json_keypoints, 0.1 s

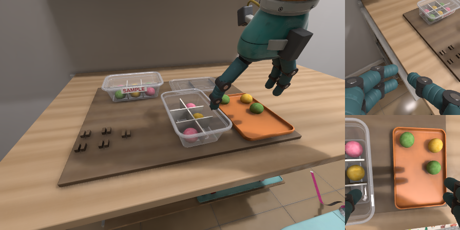R 406 -228 95, 25 -16 -95, 0 -99 16, 116, tips 0 -67 146, 12 66 147, -12 66 147. L 433 302 171, 54 -37 -75, -57 -82 -1, 12, tips 0 15 146, 12 -14 147, -12 -14 147. Base. Head -14 36. Camera 192 -22 232, 78 -20 -59, -25 -97 0
{"right": {"points": [375.4, -209.3, 209.9, 405.7, -160.9, 84.3, 406.1, -295.1, 106.4], "thumb": [0.0, -67.0, 145.8], "index": [11.5, 65.9, 146.8], "middle": [-11.5, 66.2, 147.1]}, "left": {"points": [368.0, 345.7, 261.7, 424.1, 288.2, 171.1, 442.6, 314.9, 171.5], "thumb": [0.0, 15.4, 145.5], "index": [11.5, -14.3, 146.6], "middle": [-11.5, -14.0, 146.8]}, "base": [0.0, 0.0, 0.000], "head": [-0.249, 0.630]}

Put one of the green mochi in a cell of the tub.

{"right": {"points": [373.7, -215.2, 218.5, 404.3, -173.8, 95.0, 410.0, -290.3, 113.9], "thumb": [0.0, -58.1, 145.7], "index": [11.5, 54.4, 146.8], "middle": [-11.5, 55.2, 147.0]}, "left": {"points": [367.9, 345.7, 261.8, 424.0, 288.2, 171.2, 442.5, 314.9, 171.6], "thumb": [0.0, 14.7, 145.6], "index": [11.5, -13.6, 146.7], "middle": [-11.5, -13.2, 146.7]}, "base": [-0.2, 0.0, 0.000], "head": [-0.250, 0.627]}
